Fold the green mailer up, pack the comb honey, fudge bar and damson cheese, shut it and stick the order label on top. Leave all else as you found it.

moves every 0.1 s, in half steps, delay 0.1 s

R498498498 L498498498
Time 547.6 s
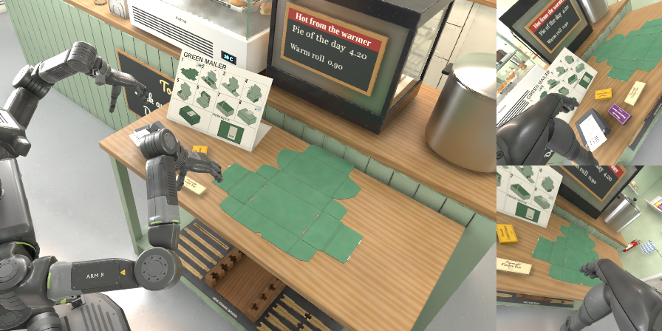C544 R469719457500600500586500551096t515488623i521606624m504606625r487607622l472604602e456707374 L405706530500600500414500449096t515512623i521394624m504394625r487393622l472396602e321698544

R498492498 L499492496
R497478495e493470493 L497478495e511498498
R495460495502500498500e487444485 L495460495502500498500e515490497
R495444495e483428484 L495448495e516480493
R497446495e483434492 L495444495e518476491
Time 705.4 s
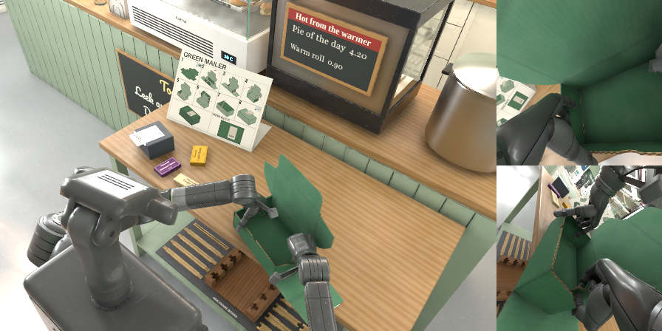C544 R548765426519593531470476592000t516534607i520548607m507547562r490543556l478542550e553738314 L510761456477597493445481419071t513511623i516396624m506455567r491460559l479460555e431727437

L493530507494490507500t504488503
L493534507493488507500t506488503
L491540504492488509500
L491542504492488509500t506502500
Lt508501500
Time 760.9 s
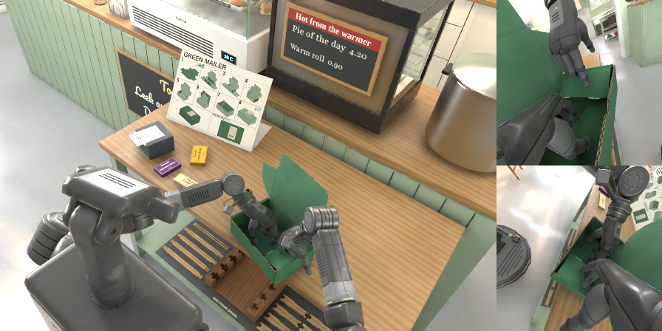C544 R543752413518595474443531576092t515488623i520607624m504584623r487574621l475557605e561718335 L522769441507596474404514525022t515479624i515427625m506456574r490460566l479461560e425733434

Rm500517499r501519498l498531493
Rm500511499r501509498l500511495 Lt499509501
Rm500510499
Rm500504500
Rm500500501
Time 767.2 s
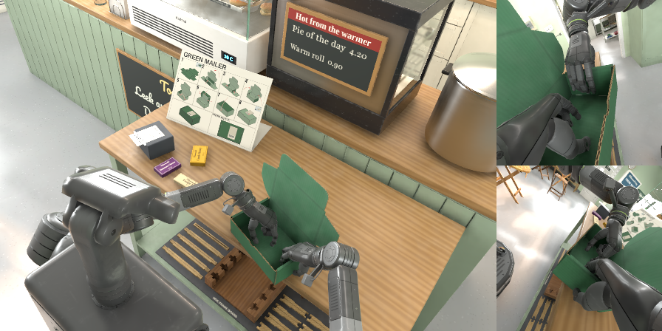C544 R546767412498600501432498573036t516543623i521595625m504594625r487593623l472602603e559729320 L522770441507596474404514525022t515478624i515427625m506456574r490460566l479461560e425733434

Rt502516493i500490501m500493500r501499500l500493503
Rt503528486i499483501m500490500r501496500l500491504
Rt503526486i499482500m500491499r500495501
Rt502516491i499483500m500493499r500496500
Rt502515492r500496500l500499500
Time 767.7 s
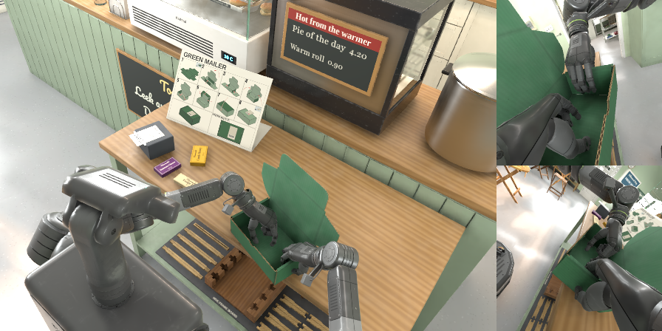C544 R545768412498600501432498574021t517553618i521590626m504589625r488595622l472591609e559729320 L522770441507596474404514525022t515478624i515427625m506456574r490460566l479461560e425733434

Ri500482500r500497500
Rm500493500r500496500 Lt499507501
Rt502515491r500496500
Ri499482499r500496500l500499500
Rr500496500
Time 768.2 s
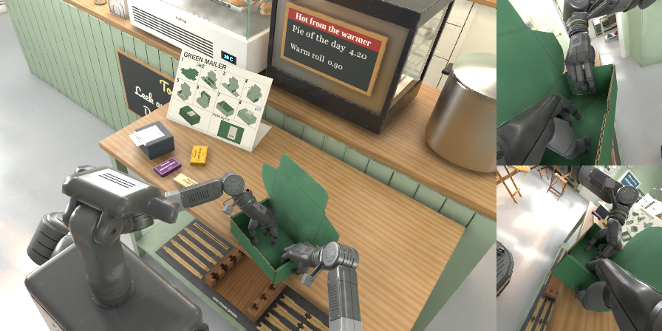C544 R546767412498600502432498574021t517553619i521589626m504588625r488589622l472590609e559729320 L522770441507596474404514525022t515478624i515427625m506456574r490460566l479461560e425733434

Rr500496499
hold
hold
Rt502516491m500493499r499500500 Lt498507501
hold
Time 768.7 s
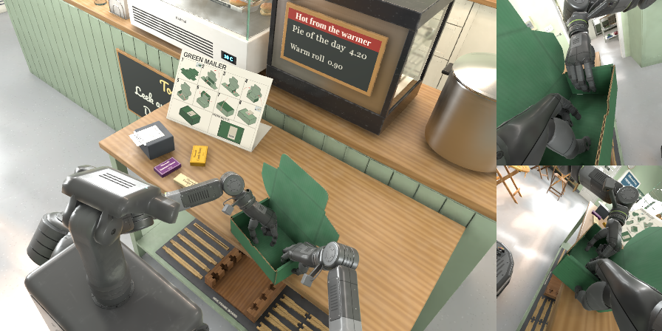C544 R545767412498600502432498574020t517553619i521589626m504588625r488585621l472588609e559729320 L522770441507596474404514525022t515478624i515427625m506456574r490460566l479461560e425733434

hold
Rt501510495i500487500m501495499r501498500l500499500
Rt501507497i500489500m501496500
hold
R502500498504500503500t501511494i499487500r500499500
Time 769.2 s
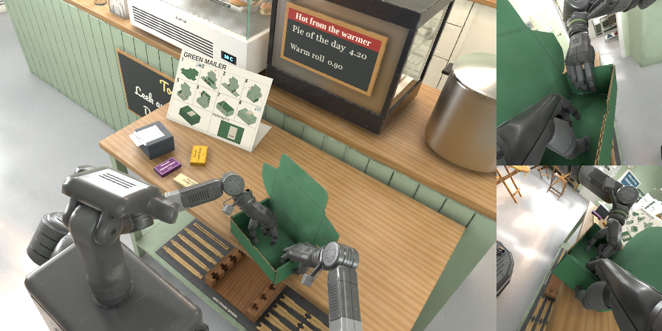C544 R546767412498600502432498574019t517553619i521588626m504587625r488585621l472587609e559729320 L522770441507596474404514525022t515478624i515427625m506456574r490460566l479461560e425733434

R502502498509502506500t501515491i499485499m500494499
R502502498511502508500t502517490i499483499m500493499
R502500498513500509500
R502500500512500511500m500493499r500496500 Lt499507501
R500500500512500511500t502515491i499484499r500496500l500499500
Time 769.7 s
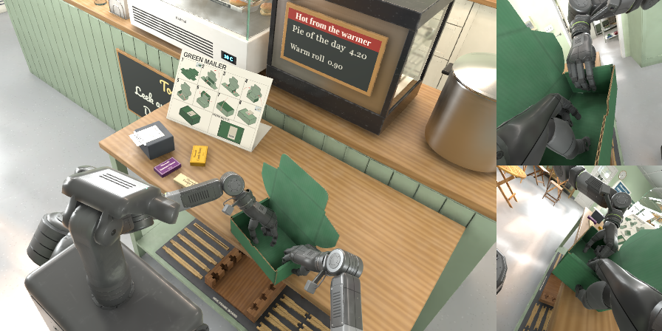C544 R546768412492599509433488573014t517556618i521586626m504585625r488584621l472587609e558731317 L522770441507596474404514525022t515479624i515427625m506456574r490460566l479461560e425733434

R500500502511500508500t502515491m500494499
R500500500511500508500t502516491i500485498r499500500l500498500
Rt501511495i500490499m500498499r500502500
Rt501509496i500493500m500499500r500501500
R500500500504500503500t501512494i500491500
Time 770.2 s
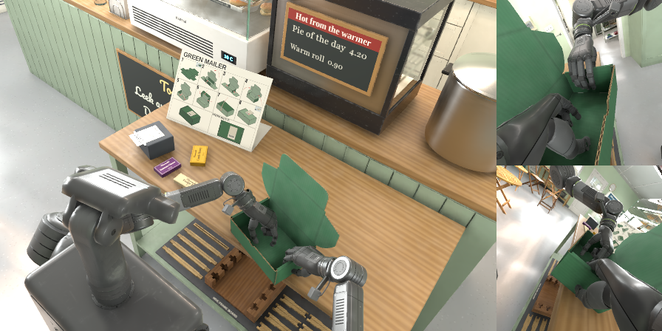C544 R546768412487598516434479572013t517555619i521583625m504582625r487583622l472585609e557733314 L522770441507596474404514525022t515478624i515427625m506456574r490460566l479461560e425733434

Rt501510495i500492500r500498500
Rt501513493i500490499m500498499
Rt502516491i500488499m500497499
Rt502519488i500486499m500496499r500501500
R500500502496502497500
R497498504487504491500t502521488i500484498m500493499r500495500l500497501
R495496503480506486500t502521489r500495500e514478519
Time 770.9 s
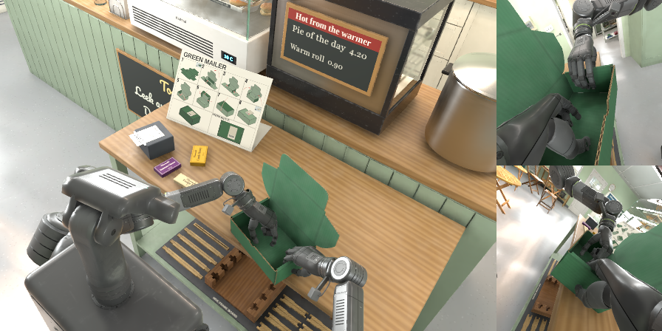C544 R546768412487598516434480573012t517556619i521583625m504582625r487582622l472585609e557733314 L522770441507596474404514525022t515479624i515427625m506456574r490460566l479461560e425733434

R495496505475506481500
R494498507473506480500t502522487r500496499 Lt500507501
R494500507471506480500
R495500505477506483500t503524486
R497502504486504491500
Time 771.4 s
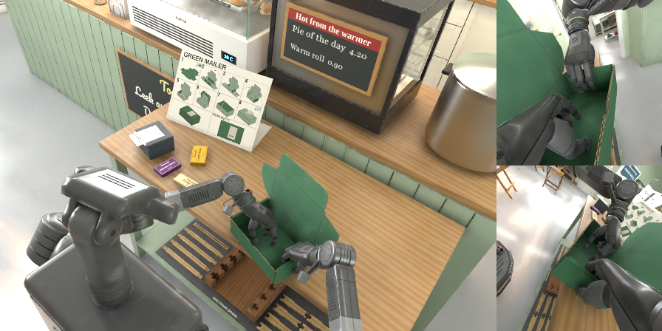C544 R546767412503600496437504577011t517555621i522581625m504581624r487580621l472582610e560727321 L522770440507596474404514525022t515479624i515427625m506456574r490460566l479461560e425733434

R500506500496500499500t503526484i499486499
R502508500507500506500
R502508498513500509500
R502508498514500509500t503527483
R502508500514502509500
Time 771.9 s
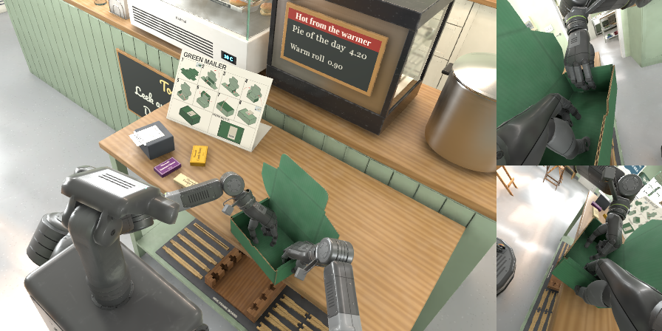C544 R546766412502600496438504578010t516555621i521580625m504580624r487579621l472582610e560727321 L522770440507596474404514525022t515479624i515427625m506456574r490460566l479461560e425733434

R500506502513502509500
R499504504509502506500
Rt504523485r500496500 Lt501506501
R497502505i499490499m500496500r500498500
Rr500500501
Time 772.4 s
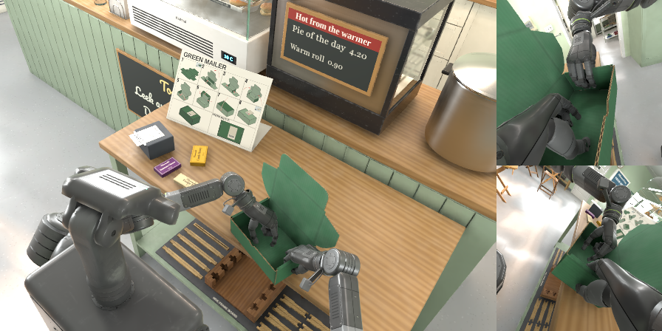C544 R546767411496600506438493578004t516559620i521577625m504578624r487577621l472583610e559730316 L523769440507596474404514525023t514479624i515427625m506456574r490460566l479461560e425733434

Rr500501500
Rm500497499 Lt501506501
Rr500499500
Ri500490498r500498500 L495518497
L495508497
R497500505502500502500r501500500 L495498497
R499500504r500501500 L494490499t502505501
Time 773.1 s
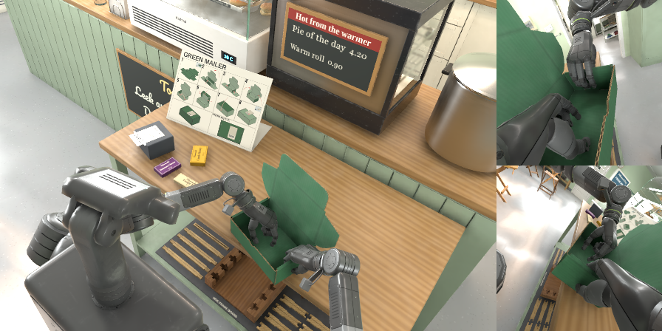C544 R546767411497600505438494578004t517559620i521577625m504578624r487578621l472583610e559730316 L522769440507596474404514525022t514479624i515427625m506456574r490460566l479461560e425733434

Rr500499500l500498500 L496484501
R504498503500500500500t503523486i499485498m500493499r500496499 L501486504504504499500
R509498508500496500500i499483498m500491499 L508492510510510500500t499497500
R517498518500490500500t502520488i499485498m500492499r500496500l500499500 L513498515514510501500t499496499
R525500526500486500500t501514492i500489499m500495499r500498500 L516500522514506501500t499496499
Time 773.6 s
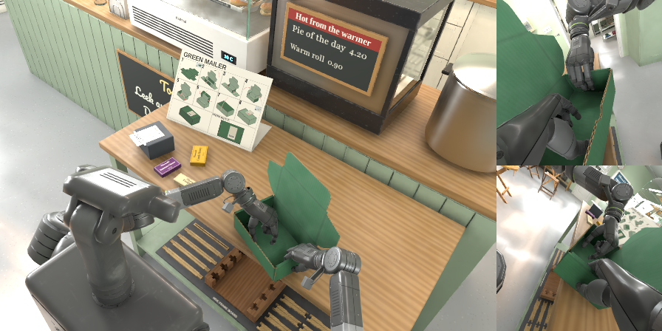C544 R547767413496600505437493577003t517561620i521580625m504578625r488577621l473582610e559729318 L523768441506597476405513528027t516483625i515427625m506456574r490460566l479461560e426732435

R532500533500484500500r500498500 L520500524514502501500
R538500536500482500500t502518489i500486498m500494499r500498500 L521500529514500501500
R537500538500480500500t502521487i500484498m500493499r500497500 L521500529514500503500
R533500537502480500500t502524484i500483497m500492498l500499500 L519500528512500502500
R526500532502484500500 L515500526514502503500
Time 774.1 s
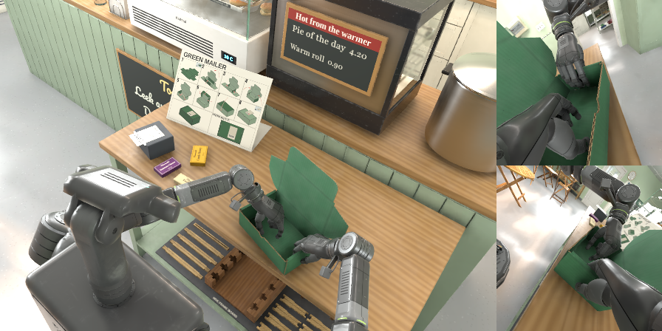C544 R555767421495600504426493567003t518560620i521580625m504578625r487575621l473581609e558725331 L528768449504599488406508532023t515479624i515427625m506456574r490460566l479461560e433727436

R521500525500488500500r500499500 L512500521514506503500
R513498515500492498500t501521487i500484498m500494499 L509498516514510503500
R508500510500496498500t501518489i500486498m500495499 L506500511512512502500
Rt500515491i500488499m501496499 L503508507508510502500
Rt501518489i500487498m501495499 L500518502
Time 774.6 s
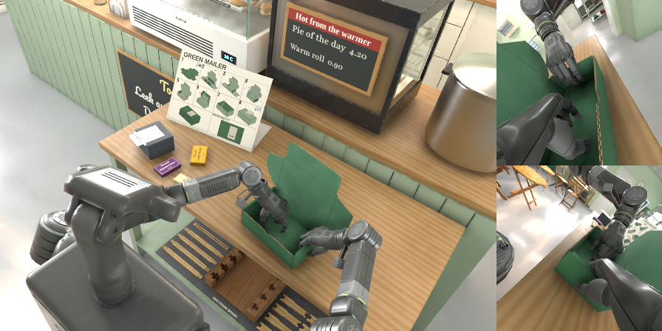C544 R560767427494600504420493559003t517560620i521580625m504577625r487575622l473580609e556719343 L531769454501600499408501538023t515479624i515427625m506456574r490460566l479461560e439723437

Rt501521486i500484497m500493498 L498524500
Rt502524483i500483497m500492498l500499500 L498522498
Rr500498500 L496524499
Rt502524484 L496524499
Lt499498500
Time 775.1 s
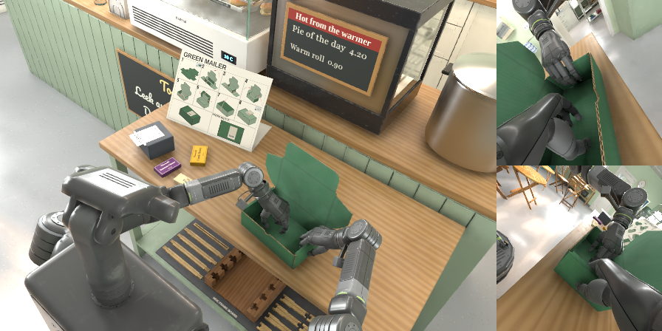C544 R561767427495600504420494559003t517561620i521580625m504577625r487576622l473580609e556719343 L532771455501600500409501540023t515480624i515428625m506456574r490460566l479461560e441723436

Li500499500
Lt499497501
Rt501513493i500491499m500496499r500499500
Rt500500499i500499500m500499500r500499500 Li500499501
Rt500499500i500501500m500501500r500501500l500501500
Rt500499500i500502500m500502500r500502500l500502500 Lt498497500
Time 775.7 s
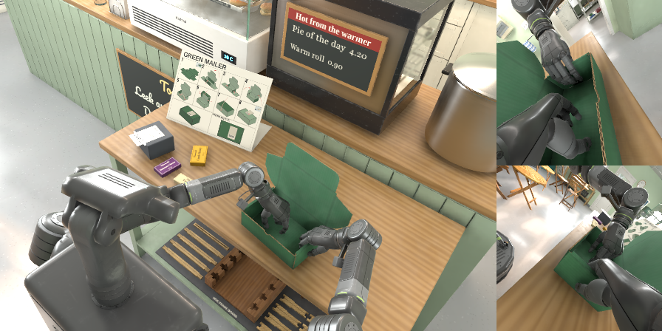C544 R560767427495600504420493559005t517559620i521581625m504578625r487576622l473580609e556719344 L532770455500600500409500540023t516480625i515428625m506456574r490460566l479461560e441722436

Rt500499500i500502500m500502500r500503500l500503500
Rt500498499i500502500m500503500r500503500l500504500
Rt499483501i500508500m500508500r500508500l500508499 Lt498496499
Rt499472503i500514500m500513501r500512500l500512498
Rt499468504i500517499m500512500r500511500l500510497
